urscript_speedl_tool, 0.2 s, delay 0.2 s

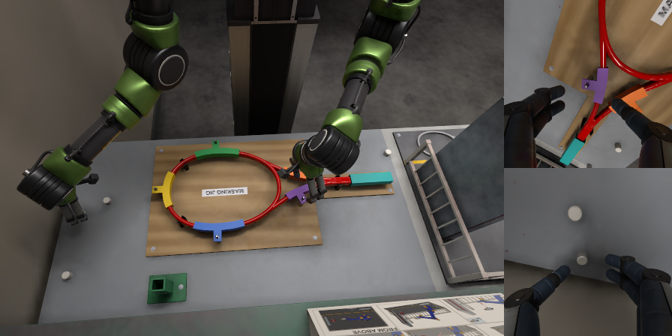R -471 769 271, -14 98 -12, 48 -4 -87, 48, tips 0 -33 145, 12 32 146, -12 32 147. L 159 710 317, 9 98 -15, -43 18 89, 63, tips 0 41 145, 12 -39 147, -12 -39 147. Base. Camera 825, 2 89 46, 100 -2 0

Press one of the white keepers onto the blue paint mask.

speedl(in_tool([0.000, 0.000, 0.000, 0.00, 0.00, 0.00]), a=5) # right
rq_move(159) # right
set_thumb([0.000, 0.000, 0.000]) # right
set_index([0.000, 0.000, 0.000]) # right
set_middle([0.000, 0.000, 0.000]) # right
speedl(in_tool([-0.001, 0.001, -0.001, 0.00, 0.00, 0.00]), a=5) # left
rq_move(126) # left
set_thumb([0.000, 0.000, 0.000]) # left
set_index([0.000, 0.000, 0.000]) # left
set_middle([0.000, 0.000, 0.000]) # left
set_base([0.000, 0.000, 0.00])
